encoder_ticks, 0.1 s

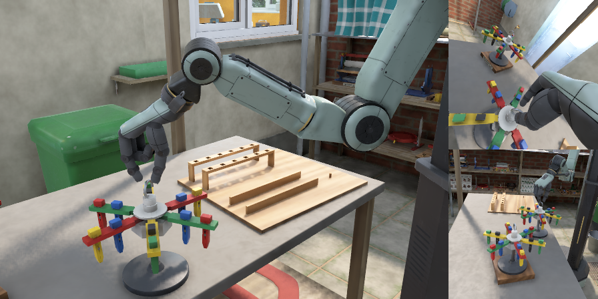R joints -91 19 100 -15 -86 22, 103 605 249, 1 0 -100, 41 91 0, 7, tips 19 37 149, 21 75 150, 8 52 89, -13 48 79. Torso joints 818. Base. Camera -681 539 582, 93 -11 -34, -13 -99 -2
1008,2269,3191,1872,1070,2298,7,19,37,149,21,75,150,8,52,89,-13,48,79,818,0,0,2048

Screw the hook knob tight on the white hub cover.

1061,2258,3206,2023,1103,2083,8,20,37,149,21,75,150,8,52,89,-13,48,79,818,0,0,2048
